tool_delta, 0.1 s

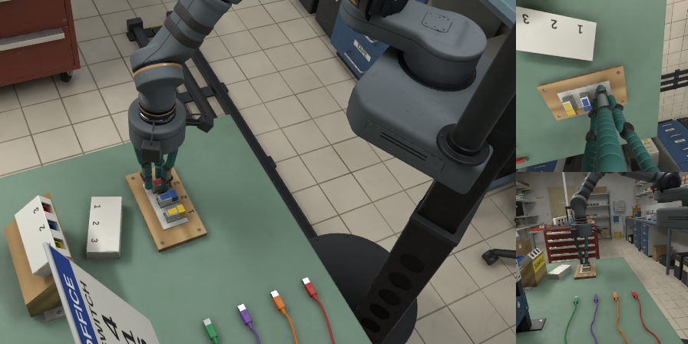R -85 940 705, -1 100 0, -83 -1 55, 21. Base. Camera 1842, 10 78 62, 99 -12 0

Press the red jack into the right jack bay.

R500500497501499500510 B500500500
